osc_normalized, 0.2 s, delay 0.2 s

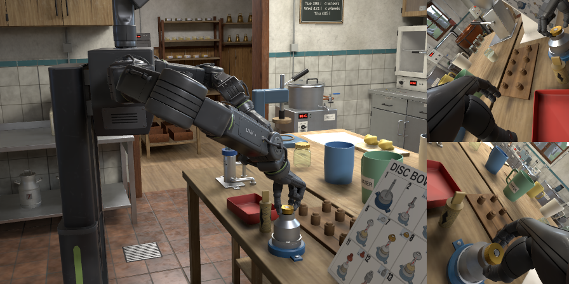R 451 -279 116, -2 -1 -100, 83 56 -2, 36, tips 12 15 105, 20 64 105, 5 64 105, -9 36 47, -19 35 42. L 445 24 202, 0 0 -100, -87 50 0, 60, tips 13 -3 104, 20 -76 105, 6 -75 105, -9 -34 55, -18 -32 50. Base. Camera 156 -1349 546, 10 97 -23, 99 -11 -2

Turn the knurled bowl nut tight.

[0.000, 0.004, 0.003, -0.003, -0.009, 0.544, 0.12, 0.000, 0.000, 0.000, 0.000, 0.000, 0.000, 0.000, 0.000, 0.000, 0.001, -0.007, 0.014, -0.002, -0.006, 0.013, 0.000, 0.000, 0.000, 0.000, 0.000, 0.000, -0.50, 0.000, 0.000, 0.000, 0.000, 0.000, 0.000, 0.000, 0.000, 0.000, 0.000, 0.000, 0.000, 0.000, 0.000, 0.000, 0.000, 0.000, 0.000]
